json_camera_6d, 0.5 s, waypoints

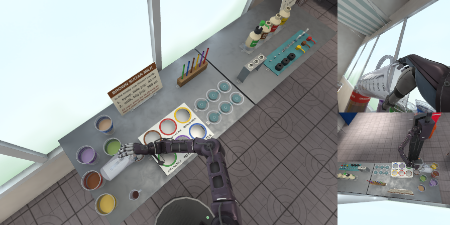R -207 225 949, -84 51 17, -46 -50 -74, 81, tips 4 -14 101, 20 86 105, 1 86 105, -15 84 102, -25 97 79. Base. Camera 1186, 2 -38 -93
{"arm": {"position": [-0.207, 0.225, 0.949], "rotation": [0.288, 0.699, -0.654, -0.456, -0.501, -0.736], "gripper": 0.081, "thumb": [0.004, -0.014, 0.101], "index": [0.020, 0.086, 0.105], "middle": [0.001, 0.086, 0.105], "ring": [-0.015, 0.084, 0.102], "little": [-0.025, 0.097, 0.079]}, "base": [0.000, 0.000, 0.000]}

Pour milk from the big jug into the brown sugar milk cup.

{"arm": {"position": [-0.216, 0.233, 0.948], "rotation": [0.204, 0.748, -0.631, -0.632, -0.392, -0.669], "gripper": 0.072, "thumb": [0.004, 0.030, 0.104], "index": [0.019, 0.072, 0.107], "middle": [0.003, 0.068, 0.105], "ring": [-0.013, 0.064, 0.102], "little": [-0.024, 0.098, 0.077]}, "base": [0.000, 0.000, 0.000]}
